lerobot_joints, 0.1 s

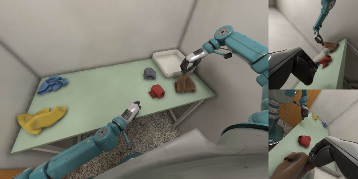R joints 54 74 -42 68 115 -86 -83, 442 -500 957, 0 0 -100, 33 95 0, 0, tips 17 41 123, 22 55 124, 4 55 124. L joints 35 20 -81 113 -26 -32 57, 350 -143 883, 37 -56 -74, -40 62 -67, 0, tips 21 -44 80, 17 -48 125, 6 -44 75. Torso joints 308. Base. Head -22 52. Camera 138 -28 1356, 57 -23 -79, -38 -93 0
{"right_j1.pos": 54.1, "right_j2.pos": 74.0, "right_j3.pos": -42.5, "right_j4.pos": 68.0, "right_j5.pos": 114.7, "right_j6.pos": -85.9, "right_j7.pos": -82.8, "right_grip.pos": 0, "right_thumb_x.pos": 16.9, "right_thumb_y.pos": 41.0, "right_thumb_z.pos": 122.6, "right_index_x.pos": 21.5, "right_index_y.pos": 55.1, "right_index_z.pos": 124.1, "right_middle_x.pos": 4.3, "right_middle_y.pos": 54.5, "right_middle_z.pos": 124.3, "left_j1.pos": 34.7, "left_j2.pos": 19.8, "left_j3.pos": -80.6, "left_j4.pos": 112.9, "left_j5.pos": -25.9, "left_j6.pos": -32.2, "left_j7.pos": 57.2, "left_grip.pos": 0, "left_thumb_x.pos": 21.4, "left_thumb_y.pos": -44.3, "left_thumb_z.pos": 80.1, "left_index_x.pos": 17.2, "left_index_y.pos": -47.9, "left_index_z.pos": 124.5, "left_middle_x.pos": 6.2, "left_middle_y.pos": -43.6, "left_middle_z.pos": 74.6, "t1.pos": 307.8, "forward.pos": 0.0, "left.pos": 0.0, "turn_left.pos": 0.0, "pan.pos": -22.0, "tilt.pos": 52.1}

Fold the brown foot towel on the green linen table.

{"right_j1.pos": 54.4, "right_j2.pos": 74.0, "right_j3.pos": -42.4, "right_j4.pos": 67.8, "right_j5.pos": 114.6, "right_j6.pos": -86.4, "right_j7.pos": -82.3, "right_grip.pos": 0, "right_thumb_x.pos": 16.9, "right_thumb_y.pos": 55.1, "right_thumb_z.pos": 116.6, "right_index_x.pos": 20.6, "right_index_y.pos": 45.7, "right_index_z.pos": 120.1, "right_middle_x.pos": 4.0, "right_middle_y.pos": 50.5, "right_middle_z.pos": 122.2, "left_j1.pos": 34.6, "left_j2.pos": 19.8, "left_j3.pos": -80.6, "left_j4.pos": 112.9, "left_j5.pos": -25.9, "left_j6.pos": -32.2, "left_j7.pos": 57.2, "left_grip.pos": 0, "left_thumb_x.pos": 21.4, "left_thumb_y.pos": -44.4, "left_thumb_z.pos": 79.9, "left_index_x.pos": 17.0, "left_index_y.pos": -47.8, "left_index_z.pos": 124.9, "left_middle_x.pos": 6.4, "left_middle_y.pos": -43.6, "left_middle_z.pos": 75.2, "t1.pos": 307.7, "forward.pos": 0.1, "left.pos": -0.1, "turn_left.pos": 0.0, "pan.pos": -21.9, "tilt.pos": 52.1}
